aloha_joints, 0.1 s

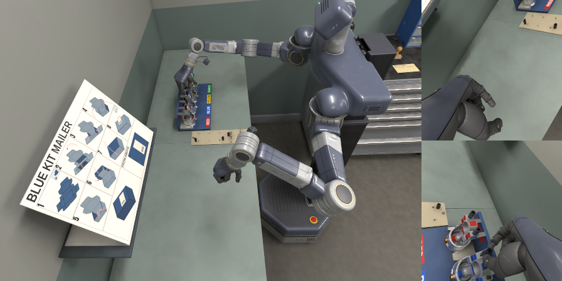R joints 38 77 -62 60 83 -73 -30, 644 -212 172, 1 3 -100, 70 71 3, 1, tips 15 35 124, 16 60 125, 6 44 67, -10 41 60, -22 41 54. L joints 78 87 -63 96 92 -96 -7, 419 372 241, -24 11 -96, -88 40 26, 12, tips 15 -27 124, 15 -65 125, 7 -43 74, -10 -40 66, -22 -39 60. Torso joints 591. Base. Camera 410 880 1074, 8 -64 -77, -100 -2 -9
[1.366, 1.511, -1.098, 1.683, 1.610, -1.668, -0.115, 0.13, 0.015, -0.027, 0.124, 0.015, -0.065, 0.125, 0.007, -0.043, 0.074, -0.010, -0.040, 0.066, -0.022, -0.039, 0.060, 0.655, 1.342, -1.082, 1.043, 1.455, -1.273, -0.529, 0.01, 0.015, 0.035, 0.124, 0.016, 0.060, 0.125, 0.006, 0.044, 0.067, -0.010, 0.041, 0.060, -0.022, 0.041, 0.054, 0.591, 0.000, 0.000, 0.000]

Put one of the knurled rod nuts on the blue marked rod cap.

[1.366, 1.511, -1.098, 1.683, 1.610, -1.668, -0.115, 0.12, 0.015, -0.027, 0.124, 0.015, -0.066, 0.125, 0.006, -0.043, 0.074, -0.010, -0.040, 0.066, -0.021, -0.039, 0.060, 0.653, 1.333, -1.077, 1.034, 1.460, -1.268, -0.549, 0.00, 0.015, 0.040, 0.123, 0.016, 0.056, 0.123, 0.006, 0.044, 0.067, -0.010, 0.041, 0.060, -0.021, 0.041, 0.055, 0.591, 0.000, 0.000, 0.000]
